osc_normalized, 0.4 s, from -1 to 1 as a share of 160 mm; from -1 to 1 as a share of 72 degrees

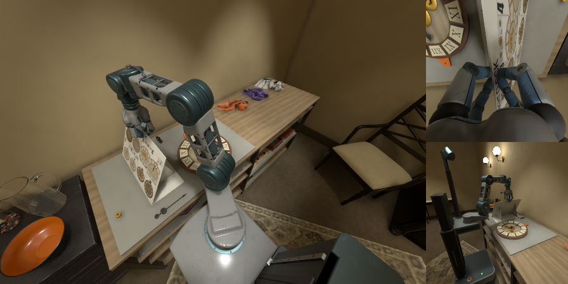R 591 50 1087, 12 6 -99, 73 67 13, 10, tips 0 -16 156, 13 0 155, 0 13 155, -16 0 156. Base. Head -41 48. Camera 0 112 1566, 51 -44 -74, -65 -76 0

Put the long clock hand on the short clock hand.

[0.000, -0.002, -0.005, 0.000, 0.000, 0.000, 0.84, 0.000, -0.040, 0.012, 0.040, 0.006, 0.013, 0.006, 0.044, 0.012, -0.067, 0.006, 0.026, 0.000, 0.000, 0.000, 0.000, 0.000]
